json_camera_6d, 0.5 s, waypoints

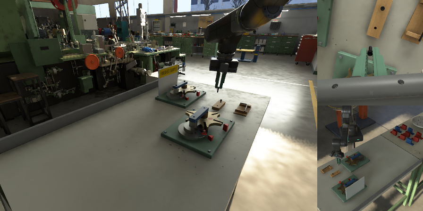R 280 -93 754, -1 86 51, 97 14 -21, 9. Base. Camera 376, -1 -90 -43
{"arm": {"position": [0.280, -0.093, 0.754], "rotation": [0.252, -0.487, 0.836, 0.968, 0.135, -0.213], "gripper": 0.009}, "base": [0.000, 0.000, 0.000]}

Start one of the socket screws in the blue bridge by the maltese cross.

{"arm": {"position": [0.208, -0.061, 0.654], "rotation": [-0.045, -0.458, 0.888, 0.999, -0.017, 0.042], "gripper": 0.000}, "base": [0.000, 0.000, 0.000]}
